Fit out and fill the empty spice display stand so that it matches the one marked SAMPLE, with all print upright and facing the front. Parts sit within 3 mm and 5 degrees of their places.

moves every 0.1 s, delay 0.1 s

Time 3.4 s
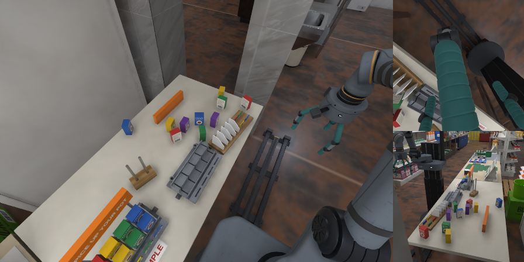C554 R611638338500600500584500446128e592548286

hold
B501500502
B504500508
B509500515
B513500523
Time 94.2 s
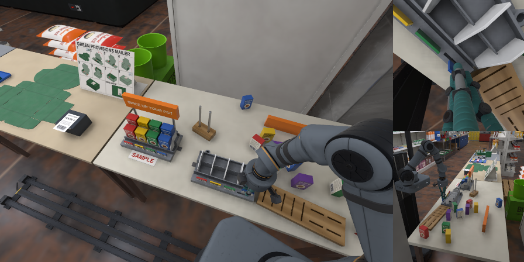C554 R554688305501600500536500593010e566562280

R498507501
R499502500
hold
hold
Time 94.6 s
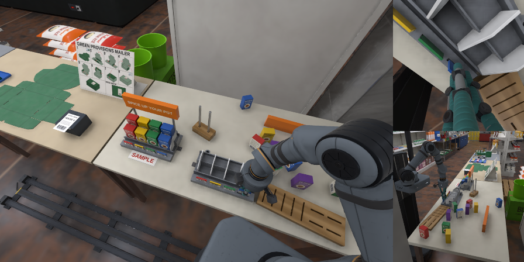C554 R553689305500600500535500593010e565564281

hold
R500501499
R500503499500499500500
R500505499
R500506499
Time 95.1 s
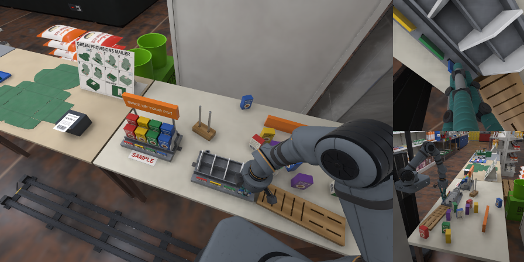C554 R553691305500600500535500594010e565564281

R500505500
R500500500
hold
hold
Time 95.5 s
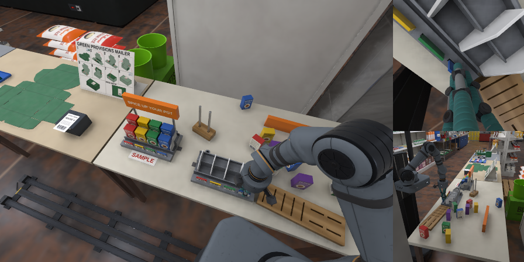C554 R553691305500600500535500594010e565565282

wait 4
R499500500
R499499500
R499500501
R499502500
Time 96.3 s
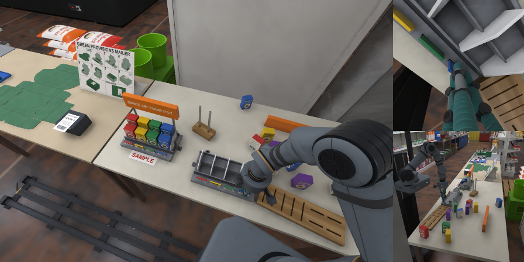C554 R553691305500600500535500594010e565565282

R500505500
R500506500
R500506500
R500505500
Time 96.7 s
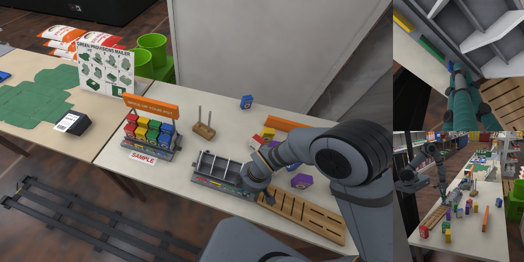C554 R553693305500600500535500594010e564566283

R500503500
hold
hold
R500500500500500500514
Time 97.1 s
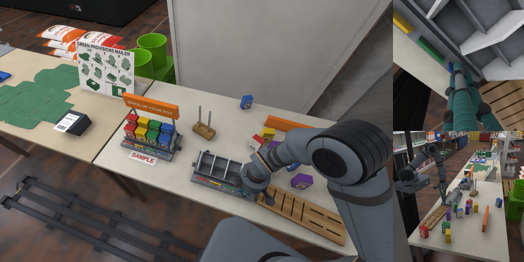C554 R553694305500600500535500594010e564567283

hold
hold
hold
hold
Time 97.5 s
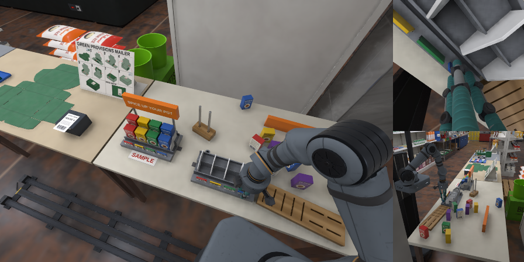C554 R553694305500600500535500594024e564567283

hold
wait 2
R500492500
R500482500
R500470500
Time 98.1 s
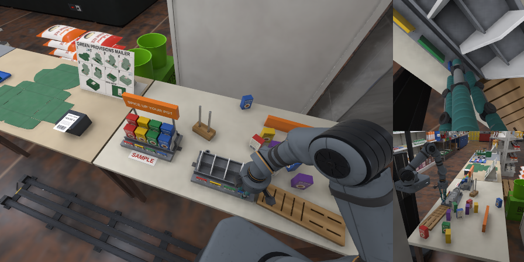C554 R553690305500600501535500594024e565564281

R502463501499501500538
R509465506499502500500
R519473511500504500500
R532482519500507500500
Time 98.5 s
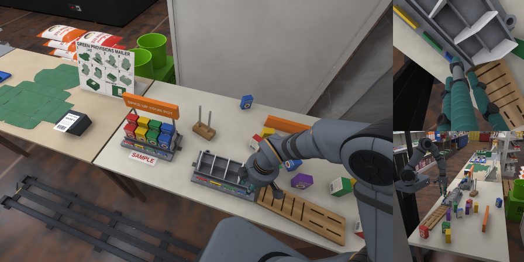C554 R557676307499600500537500593041e572555275

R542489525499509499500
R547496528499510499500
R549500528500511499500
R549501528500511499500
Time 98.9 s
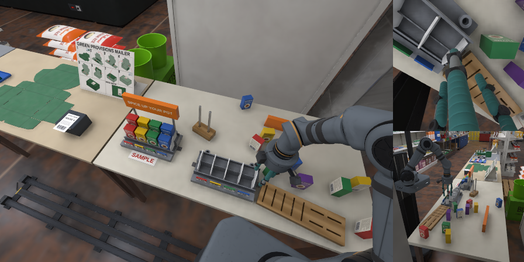C554 R576673318499600499551501586062e582556279

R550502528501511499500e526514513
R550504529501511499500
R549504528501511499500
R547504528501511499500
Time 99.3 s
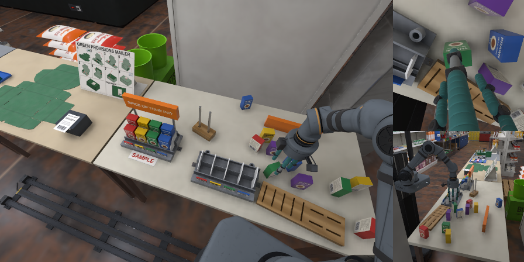C554 R597675330499600499564501577062e594562287

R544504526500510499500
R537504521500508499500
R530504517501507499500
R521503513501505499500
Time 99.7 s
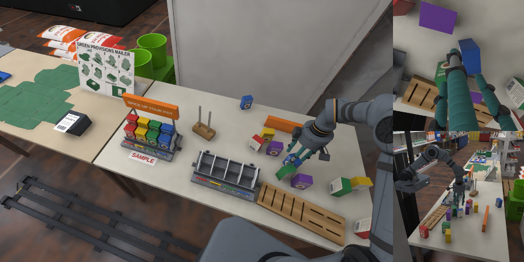C554 R613676338499600499573501568062e602568293

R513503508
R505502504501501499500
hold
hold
